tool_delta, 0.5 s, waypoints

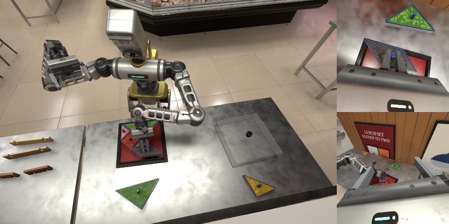R -395 475 496, 57 26 -78, -75 -20 -62, 110. L -134 831 349, 12 75 -66, -98 0 -18, 13. Base. Camera 1782, -1 81 58, 100 1 0

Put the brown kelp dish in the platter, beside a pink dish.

R500500500 L488501514500500500487 B500500500
